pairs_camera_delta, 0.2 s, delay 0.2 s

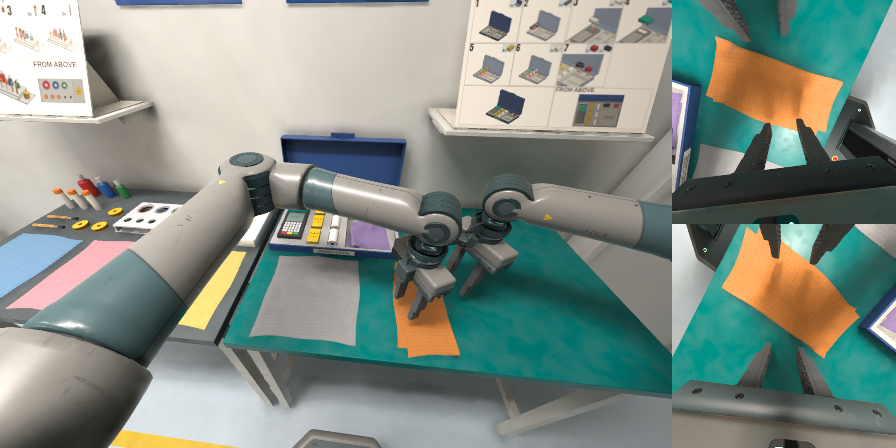R 312 148 585, 0 76 65, -36 -61 71, 46. L 166 188 537, 1 76 65, 36 60 -71, 46. Base. Head 6 40. Camera 545, 0 -76 -65

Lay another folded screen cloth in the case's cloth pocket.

R: position x=-18 y=+20 z=-14 rotation rx=+0.1 ry=+13.5 rz=+11.4 | L: position x=-7 y=-12 z=+24 rotation rx=+0.3 ry=+13.4 rz=+11.6 | base forward=+0 left=+0 turn_left=+0.0 | head pan=-0.1 tilt=-0.1
